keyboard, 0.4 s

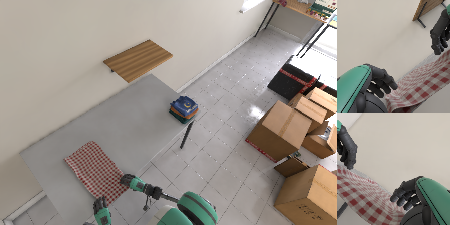R -148 1214 292, -73 64 25, -60 -77 22, 52, tips 15 13 124, 21 80 125, 4 81 125, -13 80 122, -27 84 109. L -254 1215 178, -34 64 69, 27 77 -58, 52, tips 15 -14 124, 21 -80 125, 4 -81 126, -13 -80 121, -28 -84 110. Base. Camera 1225, 9 80 59, 99 -11 0

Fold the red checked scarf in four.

R> d3 r3 s1 x13 thumb 0 5 0 index 0 -6 0 middle 0 -6 0 ring 0 -5 0 little 1 -6 0 L> d1 r3 s3 x14 thumb 0 -5 0 index 0 6 0 middle 0 7 0 ring 0 6 0 little 0 4 0
